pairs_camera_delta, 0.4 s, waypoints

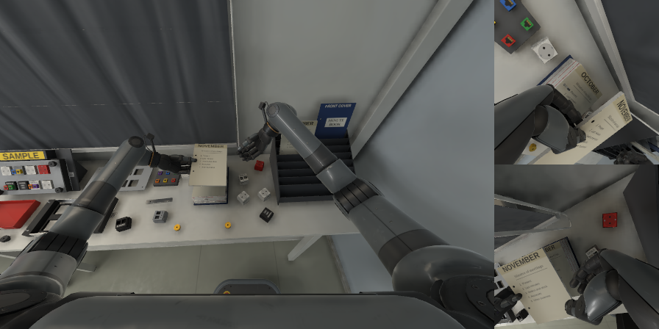R -26 -55 678, -87 49 -6, 15 38 91, 19, tips 17 29 123, 25 65 124, 6 65 124, -14 64 121. L -228 -13 714, 100 -7 2, -2 -48 -88, 0, tips 17 -38 123, 24 -55 124, 6 -54 124, -13 -54 121. Base. Head 0 50. Camera 721, 0 -64 -77

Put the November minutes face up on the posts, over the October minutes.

R: position x=-26 y=+33 z=+36 rotation rx=-9.4 ry=+2.5 rz=+10.7 grip=+1 thumb thumb_x=+0 thumb_y=+0 thumb_z=+0 index index_x=+0 index_y=+0 index_z=+0 middle middle_x=+0 middle_y=+0 middle_z=+0 ring ring_x=+0 ring_y=+0 ring_z=+0 | L: position x=-14 y=+14 z=+20 rotation rx=-4.6 ry=+0.4 rz=-1.5 thumb thumb_x=+5 thumb_y=-31 thumb_z=-16 index index_x=-1 index_y=+16 index_z=-8 middle middle_x=+0 middle_y=+9 middle_z=-5 ring ring_x=+0 ring_y=+2 ring_z=-1 | base forward=+0 left=+0 turn_left=+0.0
